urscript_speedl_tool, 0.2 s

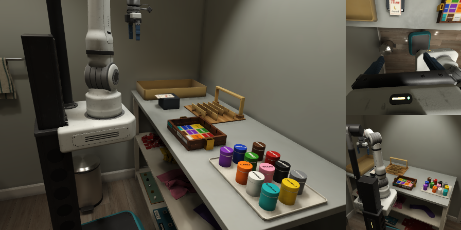R -209 60 1323, 0 100 0, 45 0 -89, 110. Base. Camera 497, 1 36 93, 100 -4 0

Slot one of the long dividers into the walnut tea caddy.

speedl(in_tool([-0.002, -0.004, -0.002, 0.01, -0.01, -0.04]), a=5)
rq_move(0)
set_base([0.029, -0.001, -0.26])
